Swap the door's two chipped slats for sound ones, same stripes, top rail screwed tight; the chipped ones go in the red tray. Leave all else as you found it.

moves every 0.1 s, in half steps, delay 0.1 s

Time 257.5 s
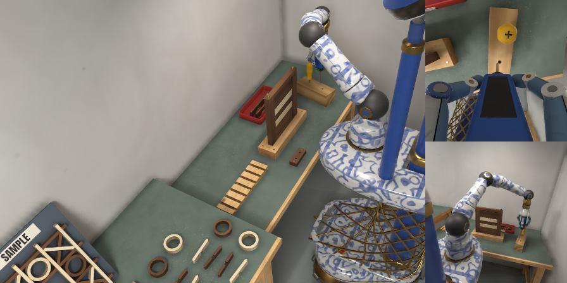C544 R579789665500600500596500529040t500473646i527517646m478513646e558704589

R448472489500462500500
R447472487498462501500
R447472487498462501500i469478481m530484481
R450470488500462500500
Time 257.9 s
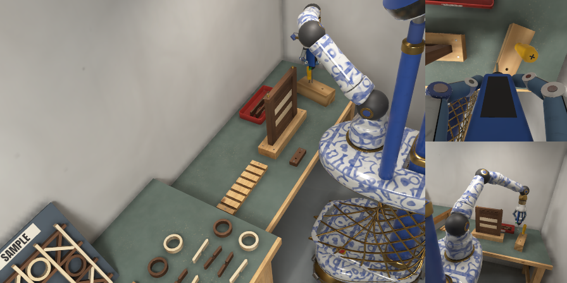C544 R569784662500600500584500554040t500473646i527517646m478513646e557701584

R448470489500462500500
R448470489500462500500
R448472489500462500500
R447472487500462500500
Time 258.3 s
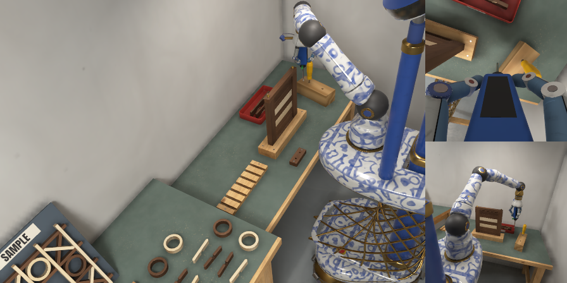C544 R558778660500600500566500575040t500473646i527517646m479513646e557698580

R450470488498462501500
R449470486498462501500e495498487
R450474483500462500500
R452476476500462500500
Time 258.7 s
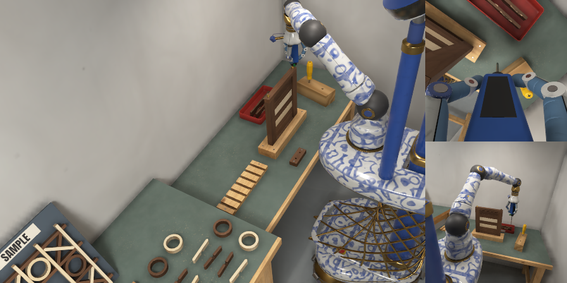C544 R547772657500600500543500590040t500473646i527517646m479513646e556697577

R456476472501462502500
R461478466500462500500
R462480459498462501500i470477481m529483481
R466482458498464501500
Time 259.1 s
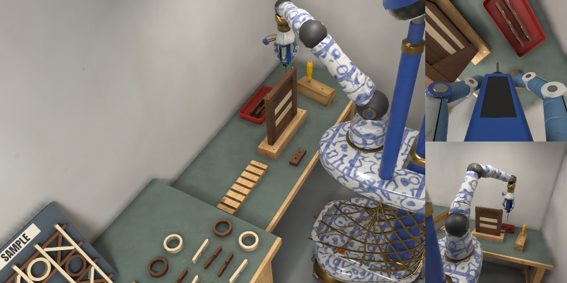C544 R538768651500600500516500599040t500473646i527517646m479513646e557694571

R467484455498462501500
R468484453500462500500
R467484451500462500500
R467484451500462500500
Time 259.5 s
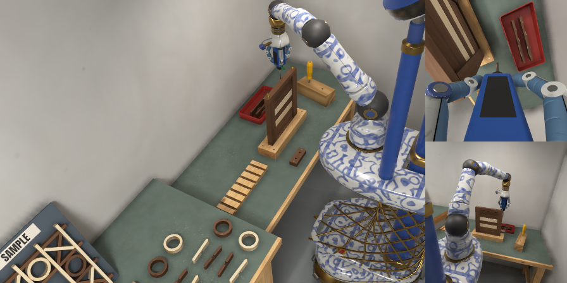C544 R531765641500600500489500599040t500473646i528516646m479513646e559689565

R469484454500464500500
R469484456498466501500
R482490460498472501500e505490476
R495496465500478500500e510488477
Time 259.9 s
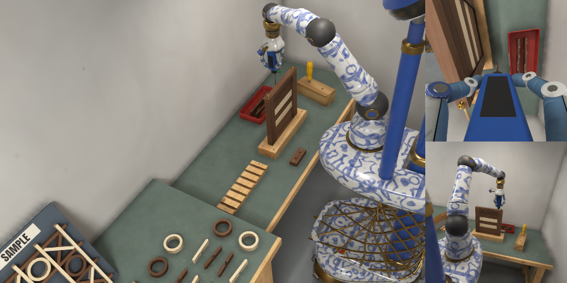C544 R525762632499600500464500593040t500473646i528516646m479513646e561686559

R511504470
R524508473500496500500
R529506480
R526502483
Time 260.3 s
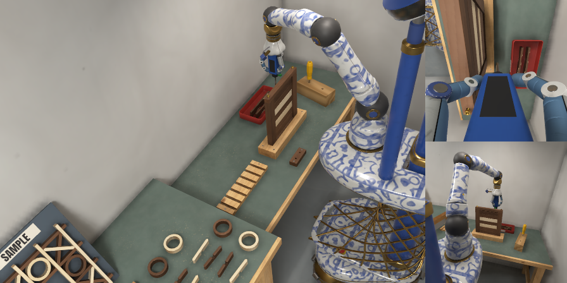C544 R527764626499600500457499590040t500473646i528516646m479513646e566683555

R524498484
R520498485
R513498490
R507498497497500499500
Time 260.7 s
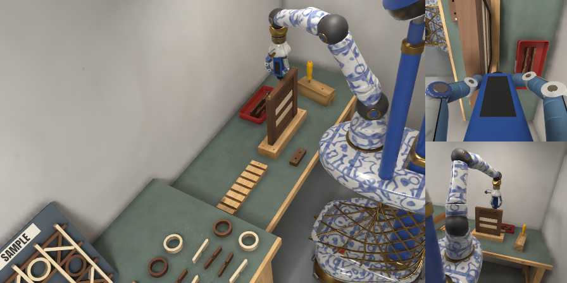C544 R532764623499600501457499590040t500473646i528516646m479513646e570680553

R502498499
hold
R500496500
R489494509
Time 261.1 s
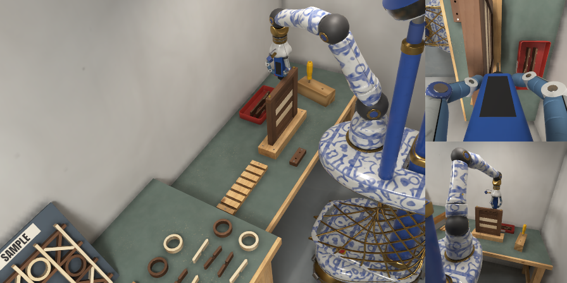C544 R532764623500600500457500590040t500473646i528516646m479513646e569681553

R476490516
R474482517
R483472511
R491452506
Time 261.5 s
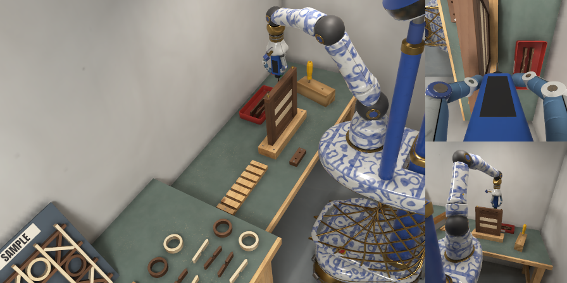C544 R528762625500600499457501590040t500473646i528516646m479513646e566683556

R497432503i469478481m528482482
R501412502
R502400499
R500398500
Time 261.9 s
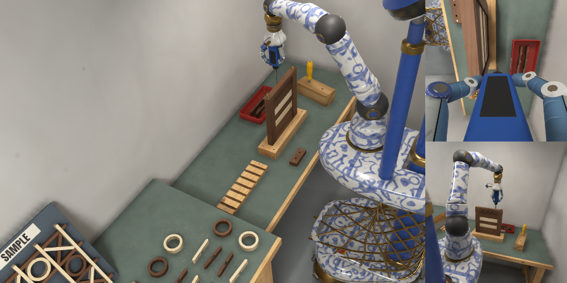C544 R527747626500600500457500590040t500473646i528516646m479513646e569681556

R500402500
R505420502
R515438505
R530460510
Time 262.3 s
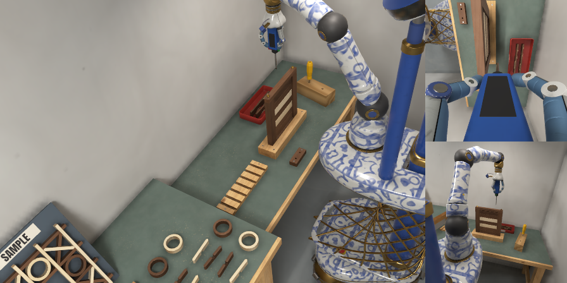C544 R529727626500600500457500590040t500473646i528516646m479513646e570681558

R546478514e514492498
R561492518e522490495
R567498521
R559500519
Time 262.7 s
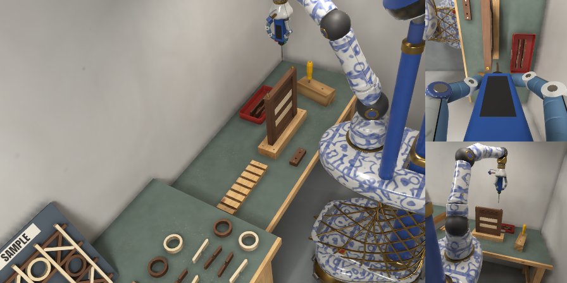C544 R540724630499600499457500590040t500473646i528516646m479513646e574679558

R544500512
R522500506
hold
hold
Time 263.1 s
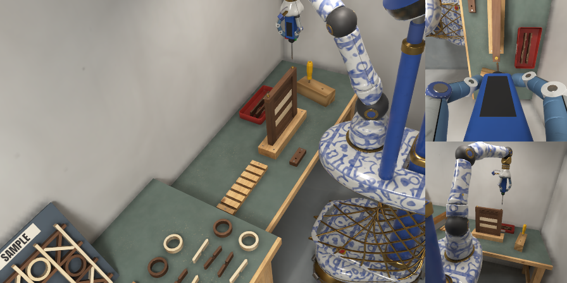C544 R546725632499600499457500590040t500473646i528516646m479513646e576678558

hold
R500514496502500499500
R500532494
R500540494
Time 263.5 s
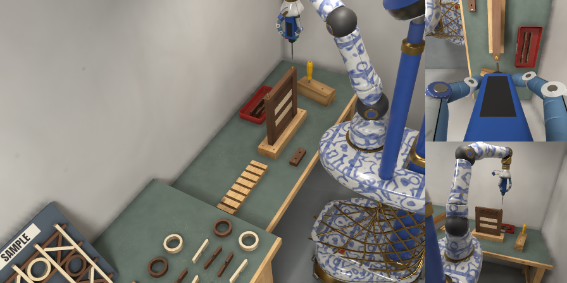C544 R546728631500600500457500590040t500473646i528516646m479513646e577678557

R501536497
R499528498
R499516498
R500506500
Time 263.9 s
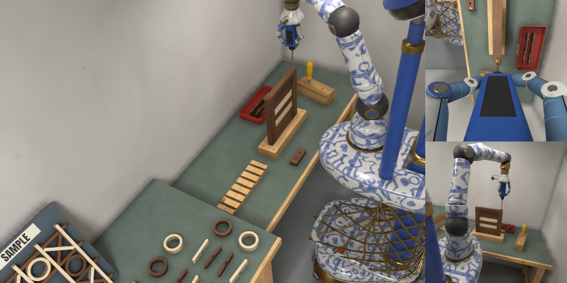C544 R546735631500600500457500590040t500473646i528516646m479513646e578677556

R501504502t501526487m527482482
hold
hold
hold
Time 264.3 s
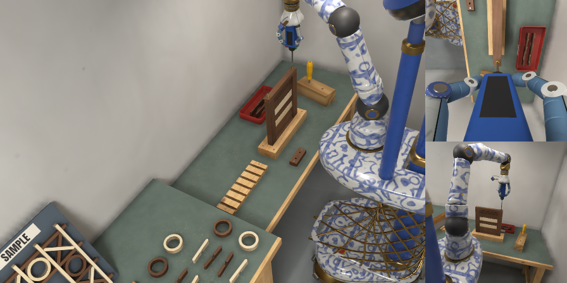C544 R546735631500600500457500590040t500473646i528516646m479513646e578677556

hold
hold
R500506500
R500508500
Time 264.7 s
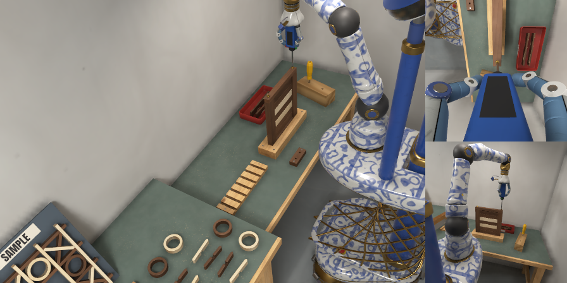C544 R546735631500600500457500590040t500473646i528516646m479513646e578677556

hold
R501508502
R501510502
hold
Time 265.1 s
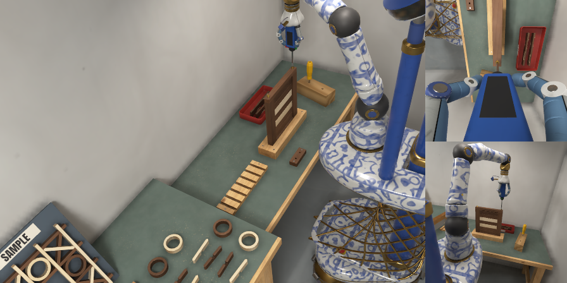C544 R546735631500600500457499590040t500473646i528516646m479513645e578677556

Rt501526488i468478481m526482483
hold
hold
hold
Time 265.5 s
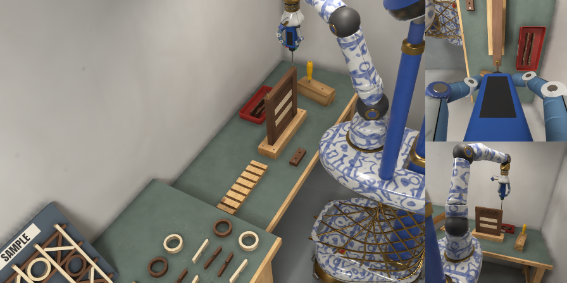C544 R546735631499600500457499590040t500473646i528516646m479512645e578677556

R500510500
hold
hold
hold
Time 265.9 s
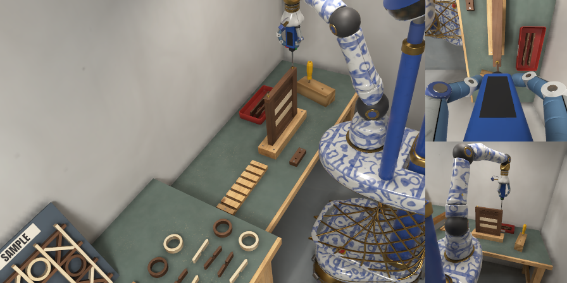C544 R546735630499600501457499590040t500473646i528516646m479512645e578677556

R499510503
hold
hold
hold
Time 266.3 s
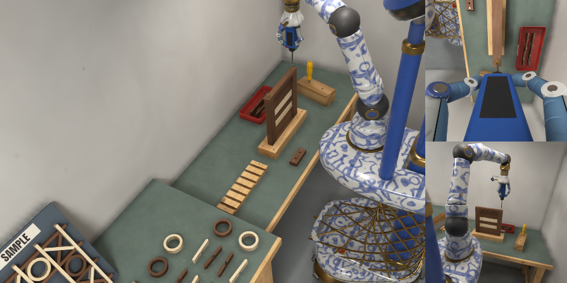C544 R546735631499600500457499590040t500473646i528516646m479512645e578677556

R500510500
hold
hold
R501510502
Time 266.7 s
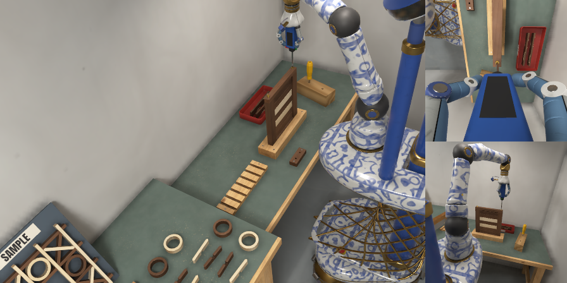C544 R546736631500600501457499590040t500473646i528516646m479512645e578677556

hold
hold
R500510500
Rt501526488i468478480m525483484
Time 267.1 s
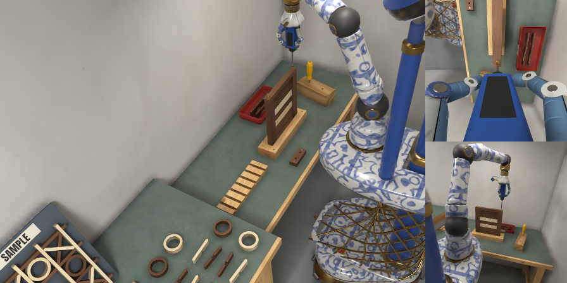C544 R546736631500600500457499590040t500473646i528516646m479512645e578677556

hold
R501510502
hold
hold
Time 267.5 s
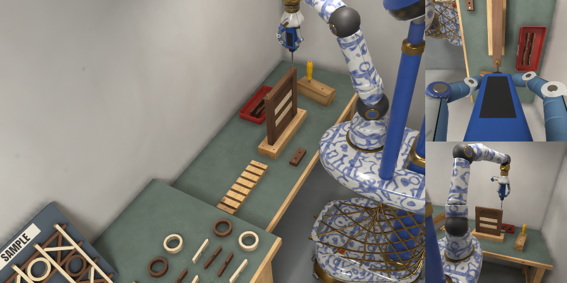C544 R546736631499600500457499590040t500473646i528516646m479512645e578677556

hold
R498510501
R498510501t501526488i467481481m522480484
hold
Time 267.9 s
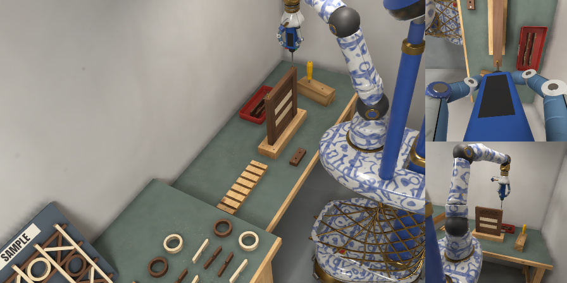C544 R546736631500600500455500590040t500473646i532512646m483516645e578678556

Rt501526488i462485481m518476485
Rt501525488m517475485
Rt502525488i462486481
Rt502525488i461486481m517474485
R498498501500498500500t502525488i461486480
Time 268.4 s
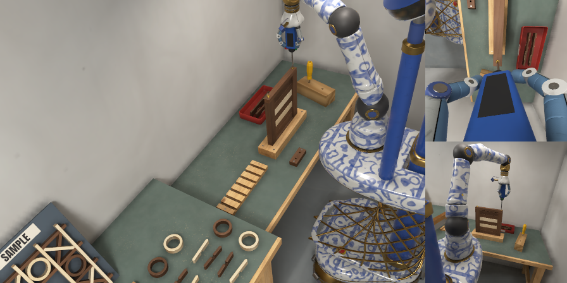C544 R546736631501600501455500589040t500473646i532512646m484516645e578678556

R498500501498488501500t502525488i460486480m516474485
R500502500499480503500t502525488i460486479m517474484
R502500499499476503500t502525488
R501500502500472500500t502526488
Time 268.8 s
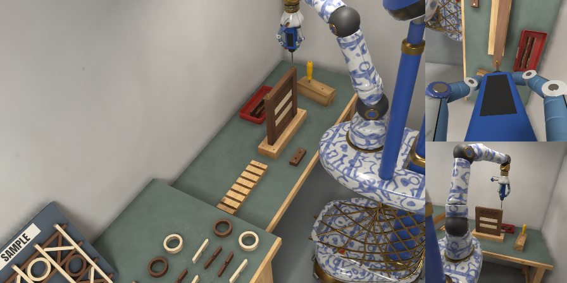C544 R546736631499600500443500582040t500473646i528516646m480512645e579677556

R501498502499472498500t502527487m520477484
R503496501499476498500t502527487m522479484
R503496501500488500500t502527487i468480480m524481484
R501494502t502527487i470478480
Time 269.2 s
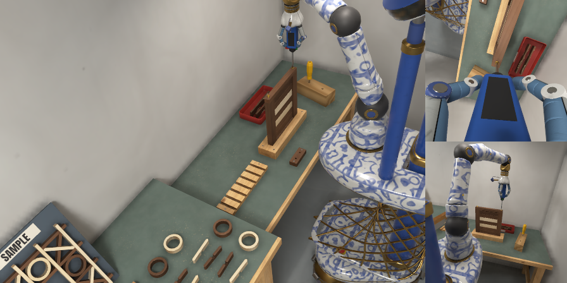C544 R546736631500600500430500571040t500473646i523519645m475509646e579677557

R501490502t502527487m526484484
R501486502t502527487i471477481
Rt501527486m527484484
Rt501527486i472476480m527485484
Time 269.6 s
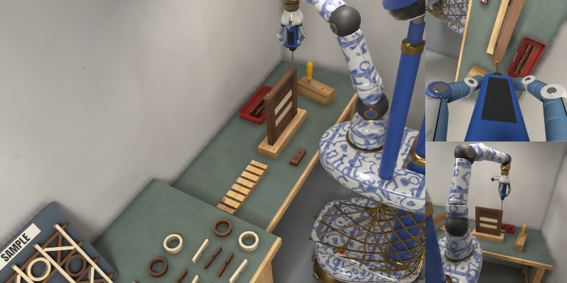C544 R546734631500600500430500571040t500473646i523519645m474509646e579677557

Rt501527486i472475480m528486484
Rt501527487
R501492497
R499476498t501527487i473474480m528487484
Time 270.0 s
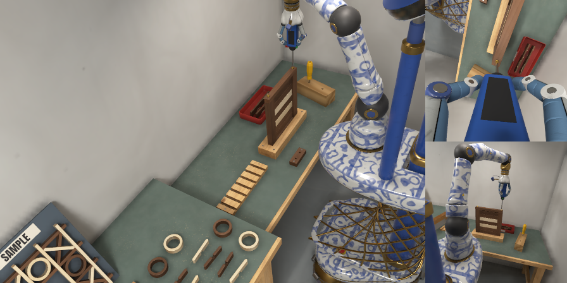C544 R546734631500600500430500571040t500473646i523519645m475509646e579677557

R499462496
R494462490500502500500
R487472477500504500500t501526488i473473481m528487485
R474482463500508500500
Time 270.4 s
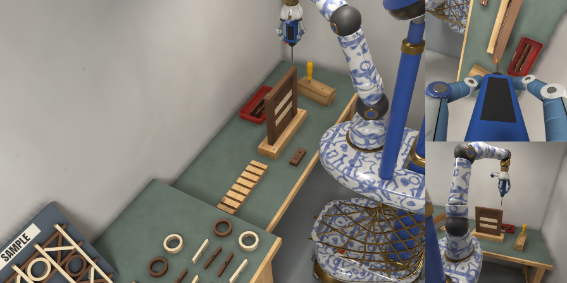C544 R545727629500600500431500572040t500473646i523518645m475510646e580677556

R464492448500510500500t501526487i474473481m529488484
R453496431500514500500
R444494419500516500500
R441494412498518501500t501526487i474473481m528488484
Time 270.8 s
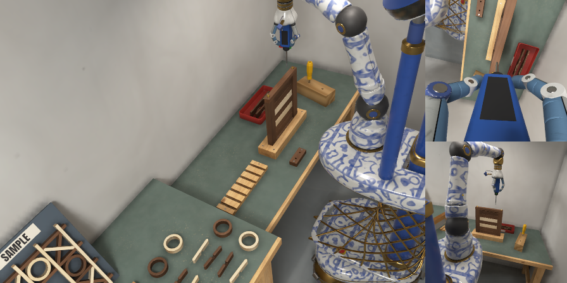C544 R535726615500600501438500579040t500472646i525517646m477511646e583675551

R439494413498518501500
R440494410498518501500
R441494414499518503500
R446496420499518503500
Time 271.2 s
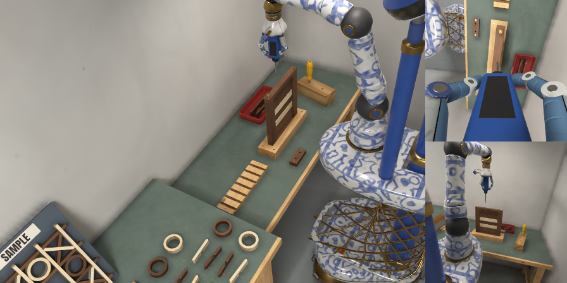C544 R523726597500600500449500586040t500472646i528515646m479512645e585674546

R453496433500514500500
R465496451500510500500
R478496468498506501500
R492498486t501526487i471476481m524486485
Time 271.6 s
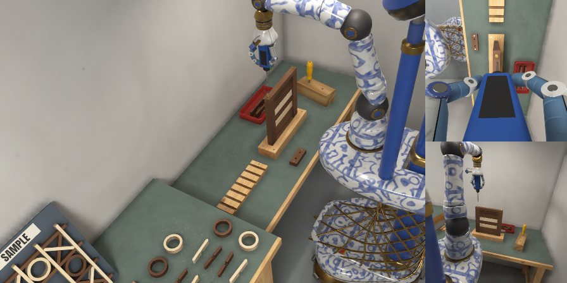C544 R515725585500600500457500590040t500472646i528515646m479513645e584674544

hold
R500498500
hold
hold
R503516501
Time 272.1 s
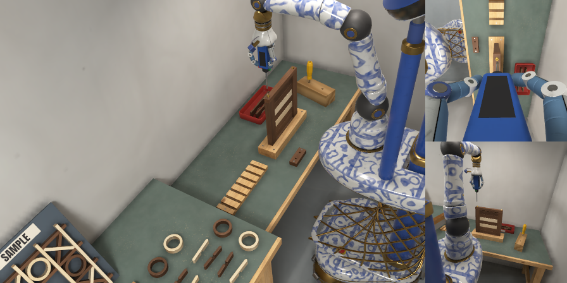C544 R515725585500600500456500590040t500472646i528515646m479512645e584674544

R505532502
R505538502
R503534503
R501528502
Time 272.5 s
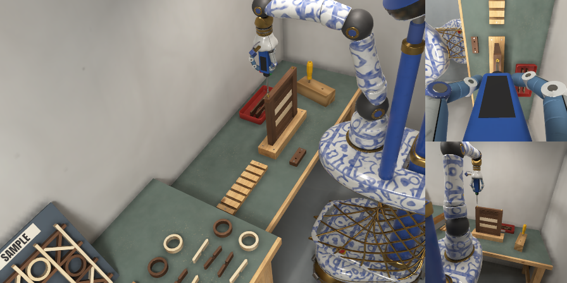C544 R515734586500600500457500590040t500472646i528515646m479512645e585674544

R500518500
hold
R502504499t501526488m523485486
hold
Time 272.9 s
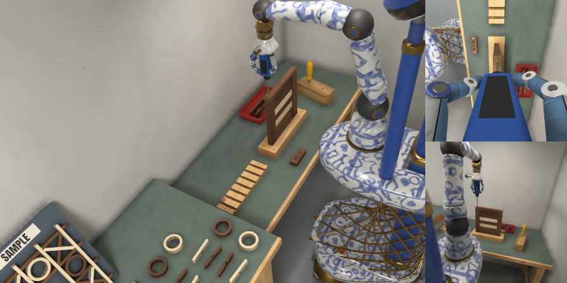C544 R516735586500600500456500590040t500472646i528515646m479512645e585674544

R500504500
hold
hold
hold
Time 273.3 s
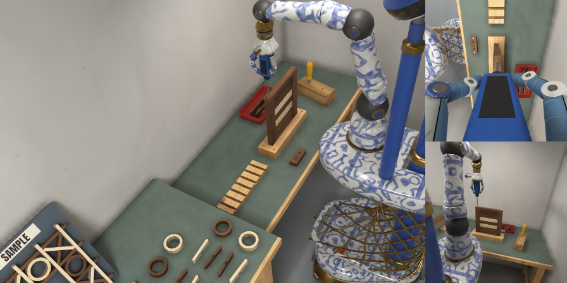C544 R515735586500600500456500590040t500472646i528515646m479512645e585674544

R500506500
R500508500
hold
R500510500
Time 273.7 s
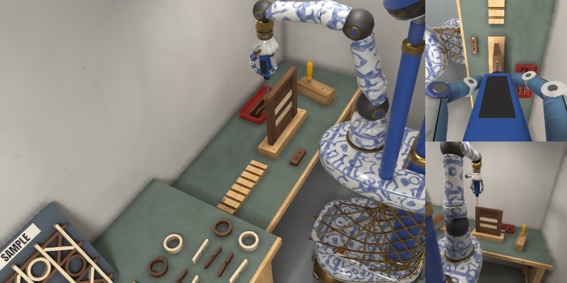C544 R515735586500600500456500590040t500472646i528515646m479512645e585674544

hold
hold
hold
hold
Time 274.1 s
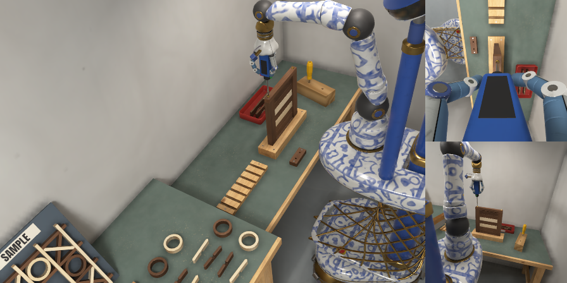C544 R516735586500600500456500590040t500472646i528515646m479512645e585674544

Rt501526488i470477482
R500510500
hold
Rt501526488m522485487
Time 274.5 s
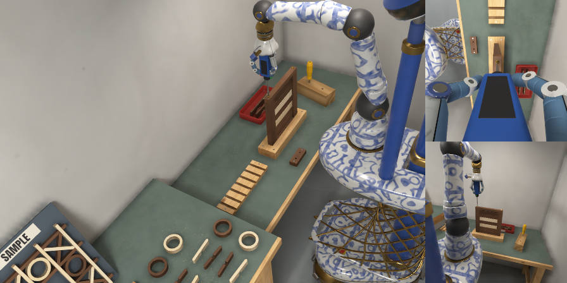C544 R516735586500600500456500590040t500472646i528515646m479512645e586674544

Rt501526488
Rt501526488
Rt501526488
R501510502t501526488
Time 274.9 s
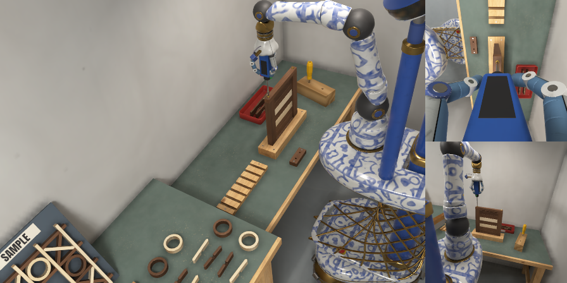C544 R516735586500600500456500590040t500472646i528515646m479512645e586674544

Rt501526488
Rt501526488
Rt501526488
Rt501526488
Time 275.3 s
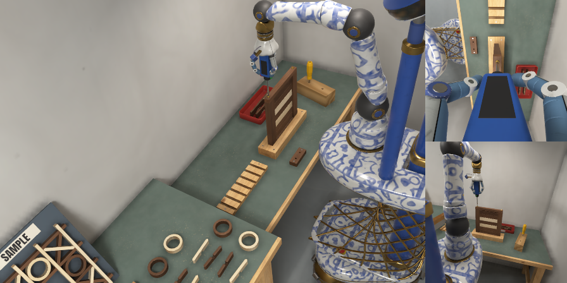C544 R516736586499600500456500590040t500472646i528515646m479512645e586674544

R500510500t501526488i470477481
Rt501526488
Rt501526488
Rt501526488
